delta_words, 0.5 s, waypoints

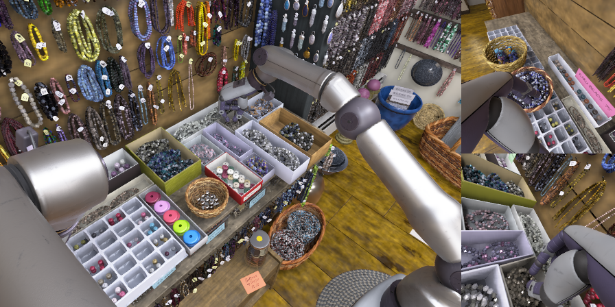R 33 667 801, -4 100 5, -100 -4 8, 0, tips 17 38 136, 23 61 137, 6 36 98, -11 31 87. L -265 469 261, -4 83 55, 75 -34 57, 106, tips 17 12 136, 28 -115 137, 5 -116 138, -18 -116 134. Camera 725, 4 72 69, 100 -5 0

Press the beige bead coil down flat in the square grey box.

R left 2 down 11 tipaway 0t499499501i500503501m500501501r500500501 L right 0
